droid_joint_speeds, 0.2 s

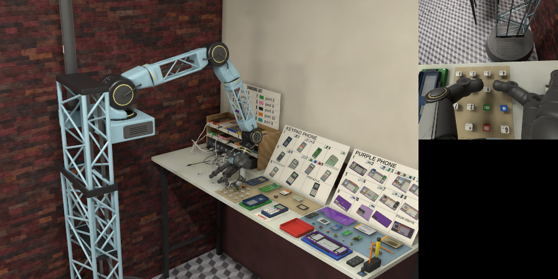R joints 3 71 -11 90 -3 54 -94, 561 -159 40, -60 -12 -79, -1 99 -15, 17, tips 0 -21 158, 30 125 156, 0 19 160, -30 122 159. Torso joints 765. Camera -784 -1841 1063, 55 76 -34, 81 -58 1

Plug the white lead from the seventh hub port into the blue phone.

[-0.02, 0.01, 0.02, 0.00, 0.01, 0.00, 0.03, 0.89, 0.000, 0.000, 0.000, 0.000, 0.000, 0.000, 0.000, 0.000, 0.000, 0.000, 0.004, -0.006, 0.000]
